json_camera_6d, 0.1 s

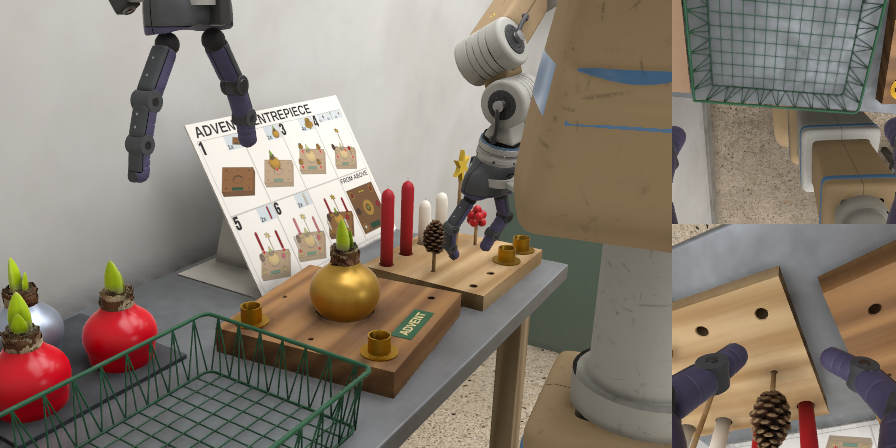R 204 34 1068, -14 85 50, -84 17 -52, 47, tips 0 -32 145, 0 32 146. L -119 -67 611, 0 95 31, 46 -28 84, 126, tips 0 75 146, 0 -74 147. Base. Camera 464, 0 -95 -31
{"right": {"position": [0.204, 0.034, 1.068], "rotation": [0.529, 0.495, -0.689, -0.836, 0.166, -0.523], "gripper": 0.047, "thumb": [0.000, -0.032, 0.145], "index": [0.000, 0.032, 0.146]}, "left": {"position": [-0.119, -0.067, 0.611], "rotation": [-0.887, -0.140, 0.439, 0.461, -0.277, 0.843], "gripper": 0.126, "thumb": [0.000, 0.075, 0.146], "index": [0.000, -0.074, 0.147]}, "base": [0.000, 0.000, 0.000]}

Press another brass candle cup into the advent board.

{"right": {"position": [0.238, 0.022, 1.115], "rotation": [0.479, 0.510, -0.714, -0.868, 0.152, -0.473], "gripper": 0.048, "thumb": [0.000, -0.033, 0.145], "index": [0.000, 0.032, 0.146]}, "left": {"position": [-0.119, -0.067, 0.611], "rotation": [-0.888, -0.140, 0.439, 0.461, -0.276, 0.843], "gripper": 0.126, "thumb": [0.000, 0.075, 0.146], "index": [0.000, -0.074, 0.147]}, "base": [0.000, 0.000, -0.001]}
